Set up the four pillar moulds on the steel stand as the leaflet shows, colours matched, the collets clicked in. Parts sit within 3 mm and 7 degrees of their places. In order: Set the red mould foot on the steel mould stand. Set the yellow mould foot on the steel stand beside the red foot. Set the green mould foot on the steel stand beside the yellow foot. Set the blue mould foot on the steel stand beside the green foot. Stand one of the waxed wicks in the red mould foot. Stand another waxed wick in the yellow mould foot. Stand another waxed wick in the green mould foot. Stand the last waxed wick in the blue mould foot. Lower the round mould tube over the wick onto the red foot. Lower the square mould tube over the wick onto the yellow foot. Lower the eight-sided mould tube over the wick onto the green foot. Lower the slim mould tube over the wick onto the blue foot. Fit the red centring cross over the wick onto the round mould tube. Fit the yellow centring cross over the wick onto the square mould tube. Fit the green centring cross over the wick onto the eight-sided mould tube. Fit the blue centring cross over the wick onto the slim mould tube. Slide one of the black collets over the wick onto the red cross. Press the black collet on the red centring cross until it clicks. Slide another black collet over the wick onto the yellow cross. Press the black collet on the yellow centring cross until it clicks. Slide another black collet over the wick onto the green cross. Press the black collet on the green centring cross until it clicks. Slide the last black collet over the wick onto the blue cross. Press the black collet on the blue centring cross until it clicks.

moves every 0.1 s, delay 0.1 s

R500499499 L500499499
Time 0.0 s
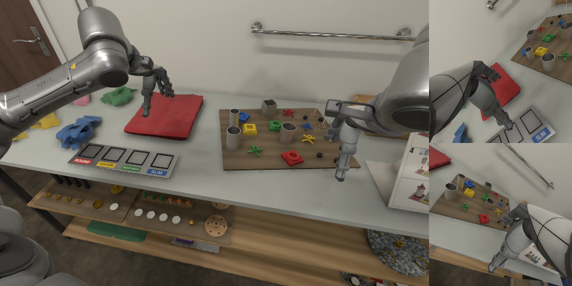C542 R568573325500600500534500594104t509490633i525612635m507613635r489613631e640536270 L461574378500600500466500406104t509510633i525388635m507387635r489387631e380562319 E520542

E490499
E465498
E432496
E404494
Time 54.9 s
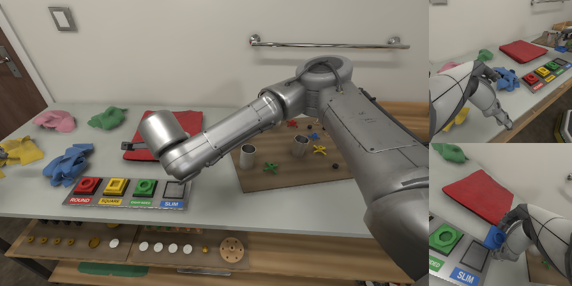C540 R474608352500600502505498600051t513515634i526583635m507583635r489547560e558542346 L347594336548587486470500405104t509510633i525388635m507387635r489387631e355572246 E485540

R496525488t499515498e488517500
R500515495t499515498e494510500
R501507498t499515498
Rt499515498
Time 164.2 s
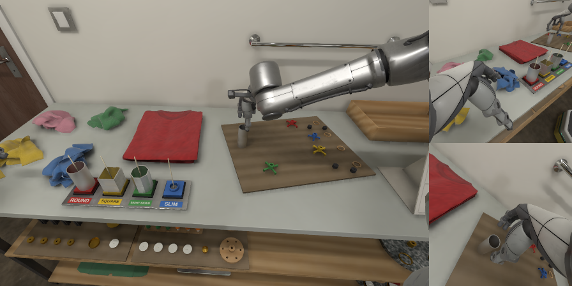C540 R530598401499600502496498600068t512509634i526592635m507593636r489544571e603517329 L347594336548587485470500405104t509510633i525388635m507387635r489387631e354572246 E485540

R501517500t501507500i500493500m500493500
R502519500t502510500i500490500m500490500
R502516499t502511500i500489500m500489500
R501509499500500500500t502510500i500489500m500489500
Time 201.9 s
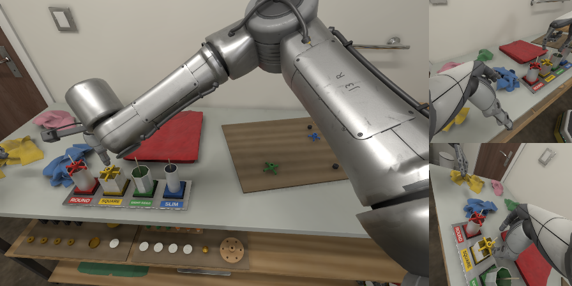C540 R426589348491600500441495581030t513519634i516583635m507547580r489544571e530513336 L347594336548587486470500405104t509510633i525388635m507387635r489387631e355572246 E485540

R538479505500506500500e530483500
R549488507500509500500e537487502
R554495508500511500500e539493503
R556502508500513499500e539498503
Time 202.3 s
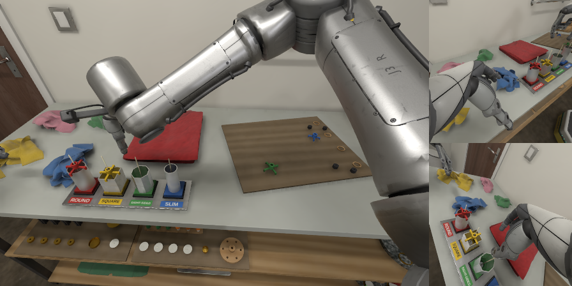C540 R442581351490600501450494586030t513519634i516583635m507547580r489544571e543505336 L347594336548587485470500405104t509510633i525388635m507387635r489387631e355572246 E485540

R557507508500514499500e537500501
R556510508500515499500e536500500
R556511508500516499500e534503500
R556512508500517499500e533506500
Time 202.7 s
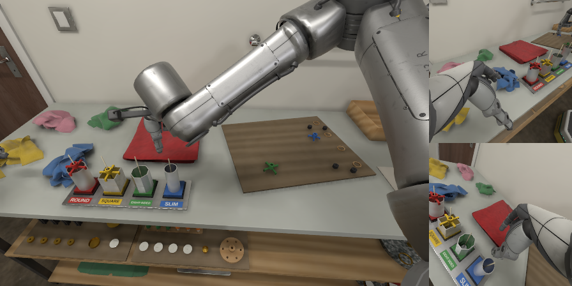C540 R466584354491600504469494595030t513519634i516583635m507547580r489544571e561504336 L347594336548587486470500405104t509510633i525388635m507387635r489387631e354572246 E485540

R556513508500517499500e532506499
R556513508500517499500e531506497
R556513508500518499500e531507496
R555513508500518499500e531508495
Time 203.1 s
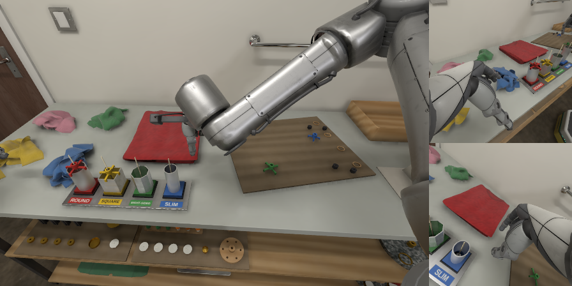C540 R489590358492600506494494600030t513519634i516583635m507547580r489544571e576506335 L347594336548587486470500405104t509510633i525388635m507387635r489387631e354572246 E485540

R555513508500518499500e531508494
R556513508500517500500e532509492
R556513509500517500500
R556514508500516499500
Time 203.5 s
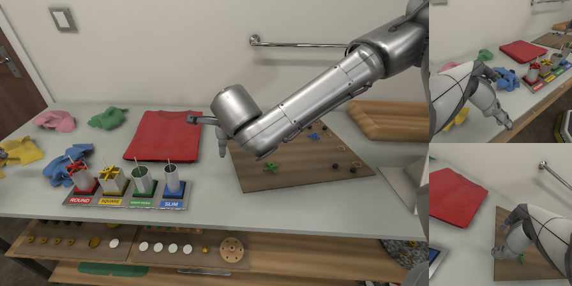C540 R512595362493599507519494598030t513519634i516583635m507547580r489544571e591509332 L347594336548587486470500405104t509510633i525388635m507387635r489387631e354572246 E485540

R555515508500515499500e531511488
R554516508500514499500e530511487
R553517508500513499500e530512486
R550520507500511500500e527513486
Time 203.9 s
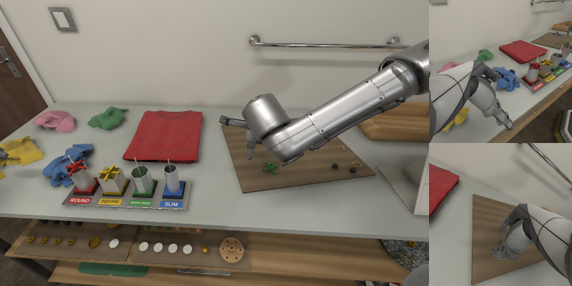C540 R535602366496600508540494592030t513519634i516583635m507547580r489544571e605514326 L347594336548587486470500405104t509510633i525388635m507387635r489387631e354572246 E485540

R545522506501509500500e523514488
R534521504501506499500
R519518502500503499500
R508512501500501500500
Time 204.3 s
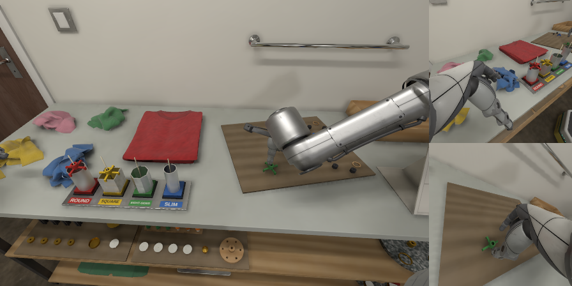C540 R552611368497600509550494586030t513519634i516583635m507547580r489544571e616520321 L347594336548587486470500404104t509510633i525388635m507387635r489387631e354572246 E485540

R502505500
R501501499
hold
R501499499
R501504499t501504500i500496500
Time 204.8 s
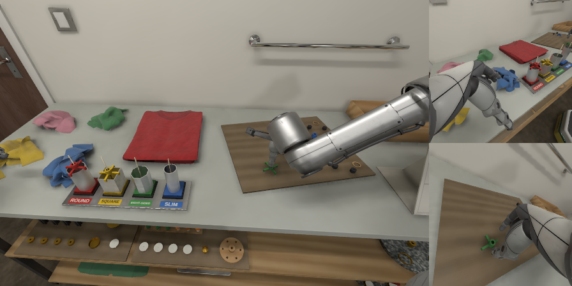C540 R553613368497600509550494586030t513519634i516583635m507547580r489544571e617522321 L347594336548587486470500405104t509510633i525388635m507387635r489387631e354572246 E485540

R501513500t501507500i500493500
R501519500t502510500i500490500
R501520499t502511500i500489500
R501514499t502511500i501489500e495506506
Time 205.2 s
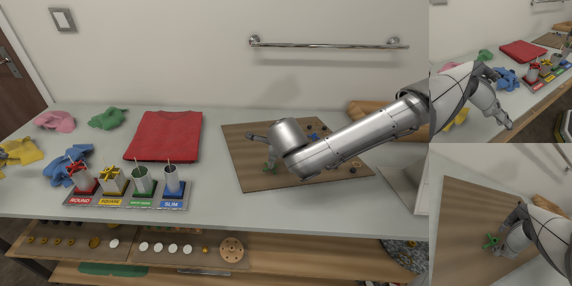C540 R553618369497600509550494586020t514525634i516576636m507547580r489544571e616525322 L347594336548587486470500404104t509510633i525388635m507387635r489387631e354572246 E485540

Rt502510500i501489500
R500500499t500503499i500495499m500500499
Rt501506498i501492498m500500496r500500497
Rt500506498
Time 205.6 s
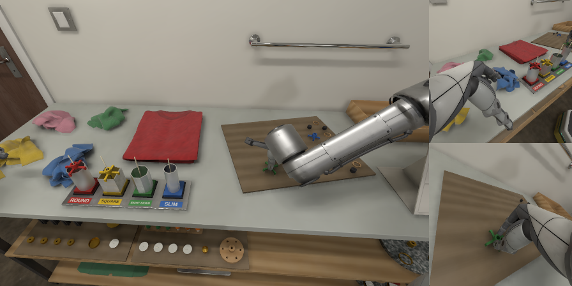C540 R553622369497600509550494586005t516535635i517566636m507547580r489544571e615526324 L347594336548587486470500404104t509510633i525388635m507387635r489387631e354572246 E485540

Rt501508498m500500497r500500497
Rt501507498m500500497r500500497
Rt501507498m500500497r500500497
Rt501507498m500500497r500500497
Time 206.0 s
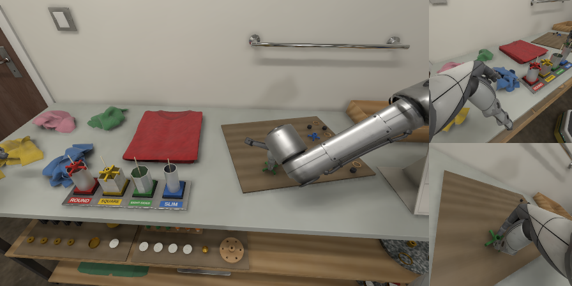C540 R553622369497600509550494586004t516536634i517564636m507548576r489544567e615526324 L347594336548587485470500404104t509510633i525388635m507387635r489387631e354572246 E485540

R501495499t500507499m500500497r500501497
R501487499
R496476500500499500500t500507498m500500497r500501498
R487467500500497500500
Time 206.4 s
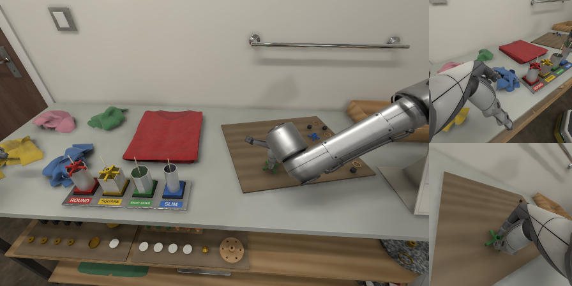C540 R553619368497600509550494586004t516536634i517564636m507548572r489545563e615525323 L347594336548587485470500405104t509510633i525388635m507387635r489387631e354572246 E485540

R475464501500494500500e489479502
R463467502500491500500e479480509
R454473503500488500500e472484514
R449479503500485500500e469488516
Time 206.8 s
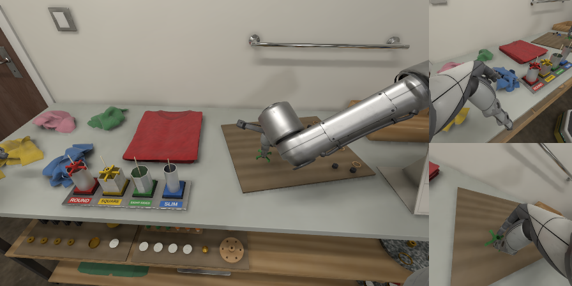C540 R542605369496600509543494590004t516536634i517565636m507548570r489545562e611517323 L347594336548587486470500405104t509510633i525388635m507387635r489387631e354572246 E485540

R447483503500484500500e468492517
R447485502500483500500e468494516
R448487499500482501500e469493513
R447487496500481501500e470493511
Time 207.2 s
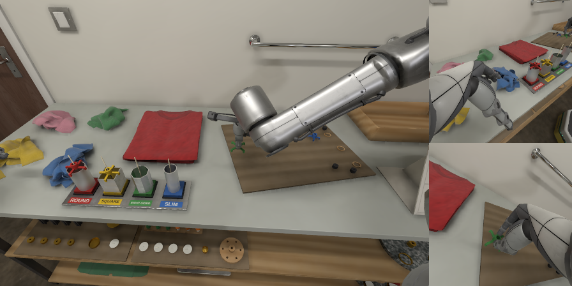C540 R520598371495600507521494598004t516536634i517565636m507548570r489545562e598513330 L347594336548587485470500405104t509510633i525388635m507387635r489387631e354572246 E485540

R448487494500481501500e470494510
R448486491500481501500e470495509
R449486488500481501500e470495508
R449486484500481501500e470495507
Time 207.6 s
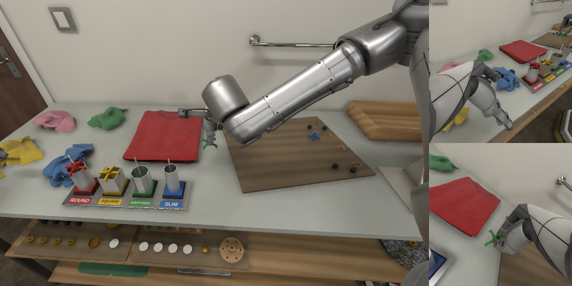C540 R496593368493600505493494600004t516536634i517565636m507548570r489545562e585509334 L347594336548587485470500405104t509510633i525388635m507387635r489387631e354572246 E485540

R451486481500481501500e469495505
R451487478501482501500e469495504
R452487476501484501500e467495503
R453487475500485501500e465495502
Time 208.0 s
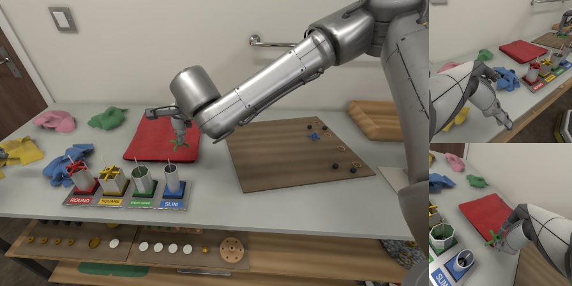C540 R474587361492600503466494594004t516536634i517565636m507548570r489545562e571506336 L347594336548587485470500405104t509510633i525388635m507387635r489387631e354572246 E485540

R455490476500487501500e465496501
R458493478500490501500e465497500
R467497482500493501500
R479501488500495501500
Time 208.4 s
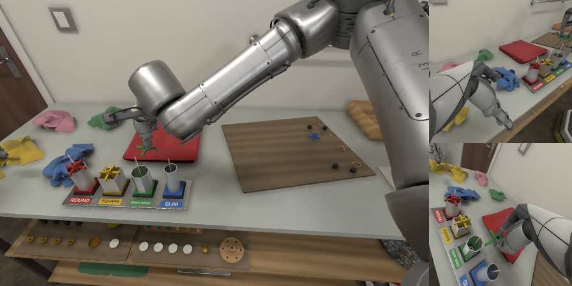C540 R454583351491600502448494586004t516536634i517565636m507548570r489545562e556503336 L347594336548587485470500405104t509510633i525388635m507387635r489387631e354572246 E485540

R491503493
R498501497
hold
hold
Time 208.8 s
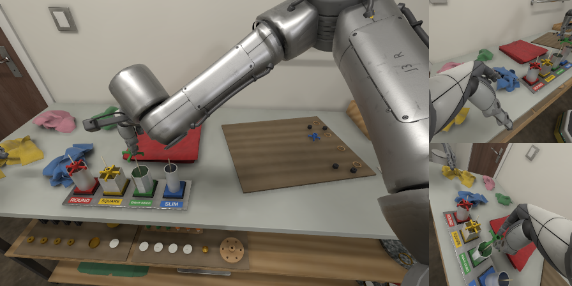C540 R448584347491600501445494583004t516536634i517565636m507548570r489545562e551504336 L347594336548587485470500405104t509510633i525388635m507387635r489387631e355572246 E485540

hold
R502507500
R503516500500499500500
R503524499500498500500
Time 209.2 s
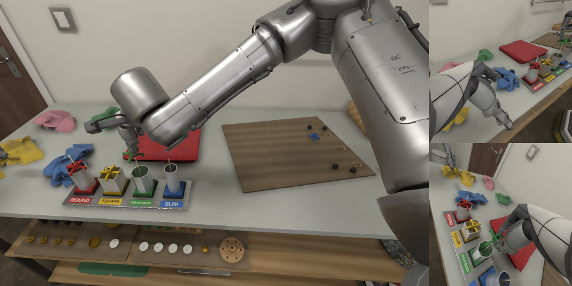C540 R448586347491600501445494583004t516536634i517565636m507548570r489545562e551505337 L347594336548587486470500404104t509510633i525388635m507387635r489387631e355572246 E485540

R502529499
R501529499500498501500e495523508
R501525499
R501517499500499500500
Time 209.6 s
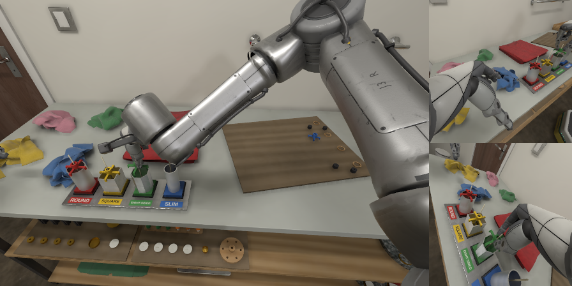C540 R448598347490600501442494581004t516536634i517565636m507548570r489545562e550514340 L347594336548587485470500404104t509510633i525388635m507387635r489387631e355572246 E485540

R501511499
hold
R502501499
hold
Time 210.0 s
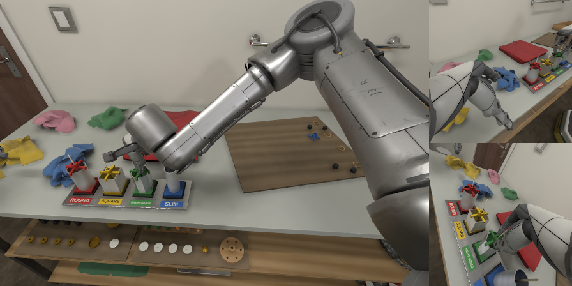C540 R448602347491600501442494581004t516536634i517565636m507548570r489545562e549518342 L347594336548587486470500405104t509510633i525388635m507387635r489387631e355572246 E485540

hold
R501499499t500505499i500495498r500501500
Rt500502500i500498500
Rt500499500i500501500r500499500
Rr500499500
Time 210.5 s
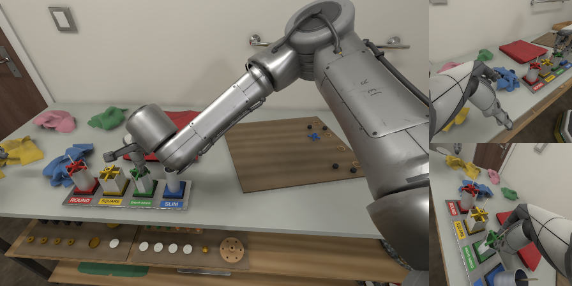C540 R448602347491600501442494581005t516535634i517565636m507548570r489546562e549518342 L347594336548587485470500405104t509510633i525388635m507387635r489387631e355572246 E485540

Rt500499500i500501500
Rt500499500i500501500
Rt500497500i500503500
Rt499494500i499507500m500500502r500500503
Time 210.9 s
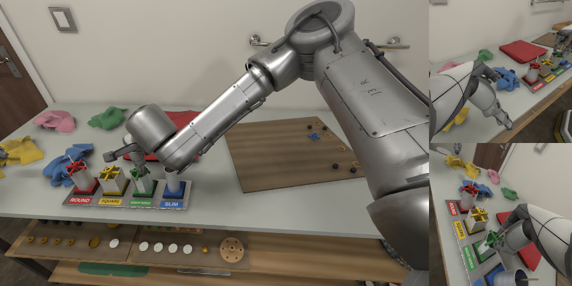C540 R448602347491600501442494581007t516534634i517567636m507548570r489545562e549518342 L347594336548587485470500405104t509510633i525388635m507387635r489387631e355572246 E485540

Rt498491500i499510500m500498504r500499506
Rt498489500i499511500m500498505r500499506
Rt499490500i500510500m500498505r500499505
Rt499494500r500500503
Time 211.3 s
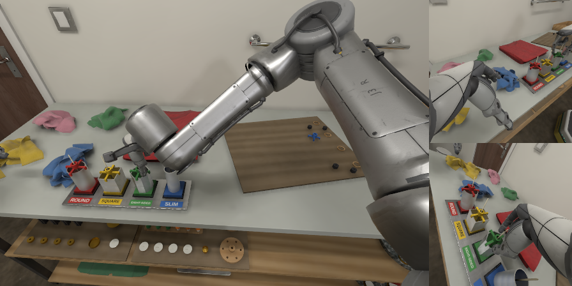C540 R448602347491600501442494581023t514523634i516578636m507546575r489544568e549518342 L347594336548587485470500405104t509510633i525388635m507387635r489387631e355572246 E485540

Rm500501505r500500502
hold
Rr500500501
hold
